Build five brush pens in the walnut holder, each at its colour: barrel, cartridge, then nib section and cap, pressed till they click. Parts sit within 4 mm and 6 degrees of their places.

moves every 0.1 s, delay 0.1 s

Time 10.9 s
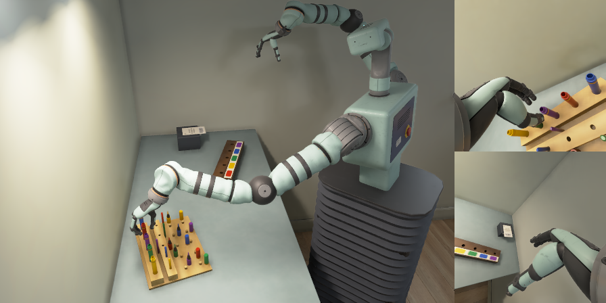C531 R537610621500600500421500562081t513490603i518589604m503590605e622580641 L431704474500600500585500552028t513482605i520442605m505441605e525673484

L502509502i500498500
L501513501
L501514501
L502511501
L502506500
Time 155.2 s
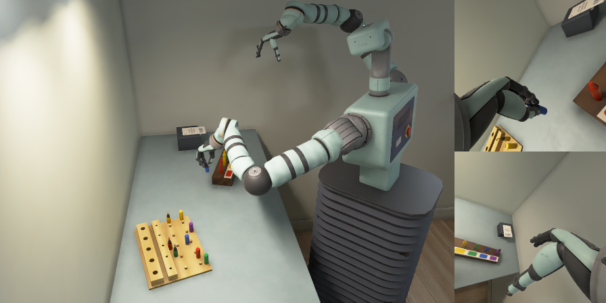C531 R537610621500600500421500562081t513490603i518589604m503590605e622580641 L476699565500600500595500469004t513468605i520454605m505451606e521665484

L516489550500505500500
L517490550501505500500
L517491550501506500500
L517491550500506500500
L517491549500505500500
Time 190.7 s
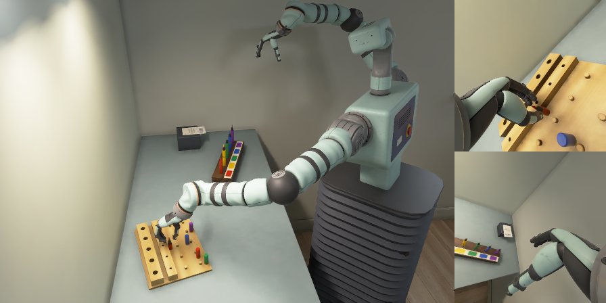C531 R537610621500600500421500562081t513490603i518589604m503590605e622580641 L448721480500600499598500520019t513476605i520445605m506445605e537653458

L502502500t500496500i500504500m500505500
Lt500495500i500505500m500505500
Lt500495500i500505500m500505500
Lt500495500i500505500m500505500
Lt500500499i500505500m500500499
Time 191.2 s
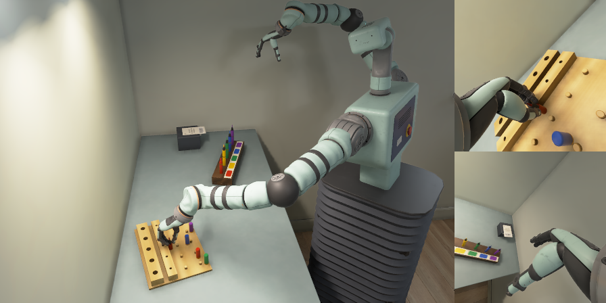C531 R537610621500600500421500562081t513490603i518589604m503590605e622580641 L448723480500600499598500520007t513470605i520451605m506452606e537654458

Lt500496498i500501499m500502498
Lt501492497i499501499m499504498
L501496501t501493498m499503499
L501487501
L502477503t500495499i500503499
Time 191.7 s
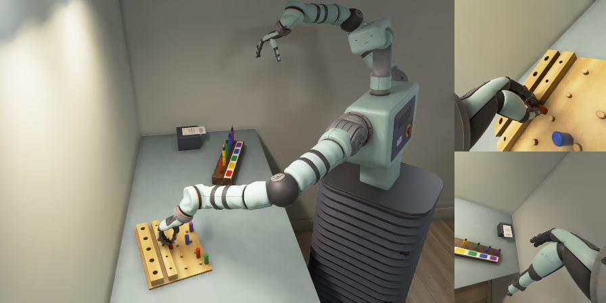C531 R537610621500600500421500562081t513490603i518589604m503590605e622580641 L448723480500600499598500520005t513469604i520452605m505453605e537654458

L507475513500502500500
L512478527500505500500
L516480540500508500500
L518482547501509500500i499503499
L519483550501509500500
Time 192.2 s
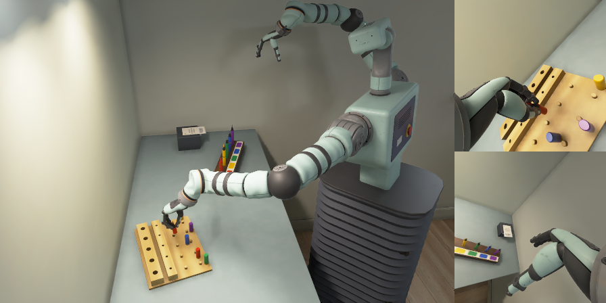C531 R537610621500600500421500562081t513490603i518589604m503590605e622580641 L453712491500600499599500513004t513469604i521452605m505453605e537646457

L520484551500509499500t500494498
L520485551500509499500
L520486551501509500500
L520487551501509500500
L519487551500509500500
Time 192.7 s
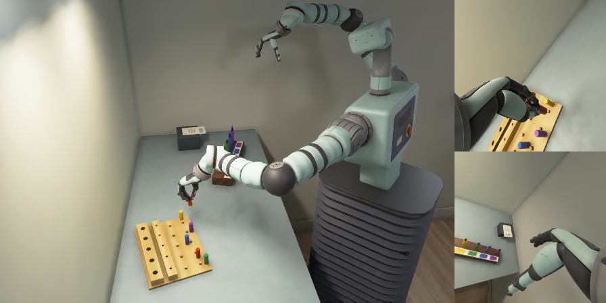C531 R537610621500600500421500562081t513490603i518589604m503590605e622580641 L463705519500600500600500496004t513469604i520452605m505453605e533647460

L520487552500509500500
L520487552501509500500
L520488552501509499500
L520489552500509499500
L520489552500509500500
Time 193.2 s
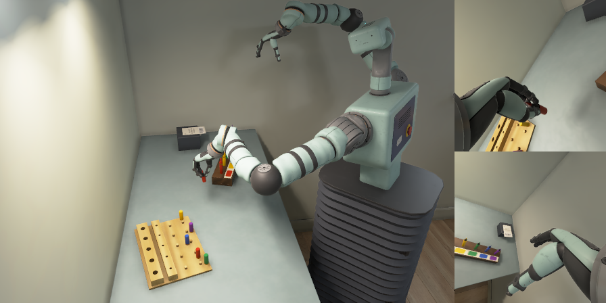C531 R537610621500600500421500562081t513490603i518589604m503590605e622580641 L475699547500600500598500479004t513469604i520452605m505453605e525655473

L519490551501509500500
L520491552501509500500
L520493550500509500500
L516497540500507500500
L512500528501505500500
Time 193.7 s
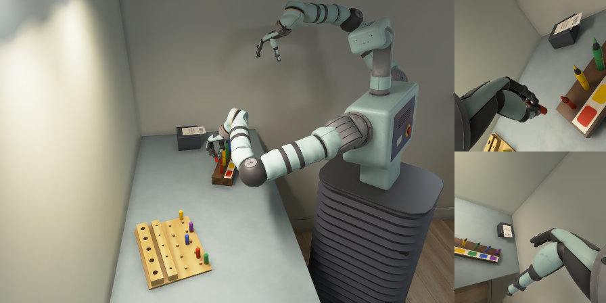C531 R537610621500600500421500562081t513490603i518589604m503590605e622580641 L485695575500600499593500463004t513469604i520452605m505453605e518662493

L507500515501503500500t500496499i499504499
L503499506i499503499
hold
L502499501
hold
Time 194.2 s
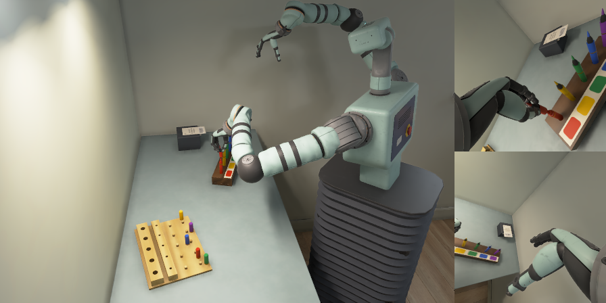C531 R537610621500600500421500562081t513490603i518589604m503590605e622580641 L489695583500600500591500458004t513469605i520452605m505453605e517664500

hold
hold
hold
L502501499500500505500
L503504500500500509500
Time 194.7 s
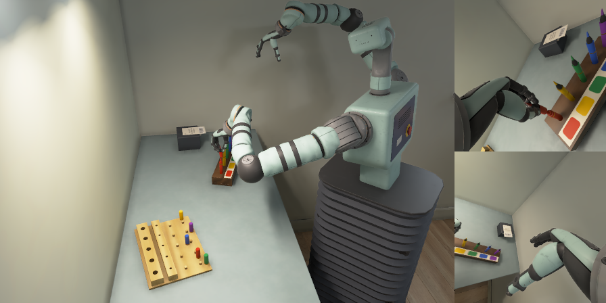C531 R537610621500600500421500562081t513490603i518589604m503590605e622580641 L489696584499600500591501458004t513469605i520452605m505453605e517664500

L503507500499500506500
L502508500
L501507500
L502505500
L502504500
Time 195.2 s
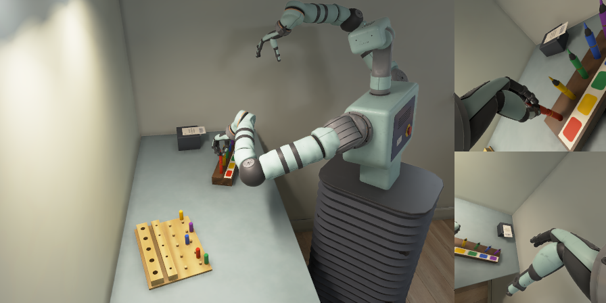C531 R537610621500600500421500562081t513490603i518589604m503590605e622580641 L489700584492600499591507458004t513469605i520452605m505453605e518667500

L501503500
L501501500
hold
hold
L502501500t500494498
L502504500t500492497i499505498m500503499
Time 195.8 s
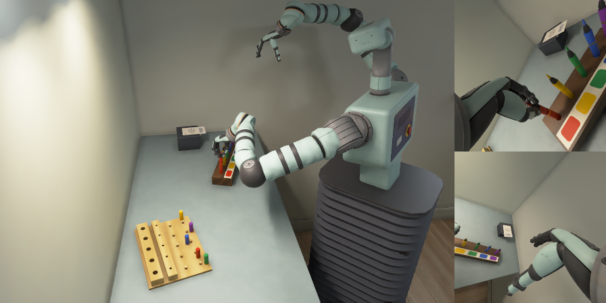C531 R537610621500600500421500562081t513490603i518589604m503590605e622580641 L489702584492600499591507458004t513469605i520452605m505453605e519668500

L501505500t500491497
L501507500t500490497i499505498m500504499
L501509500t501489496i499505498
L501510499t501487496
L500512499t502487496m500505499
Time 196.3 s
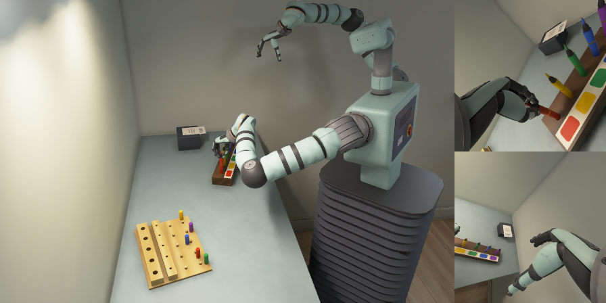C531 R538610621500600500421500562081t513490603i518589604m503590605e622580641 L489703583491600500591508458003t512469604i520453605m505454604e519669499

L500513500
L501513500
hold
hold
hold
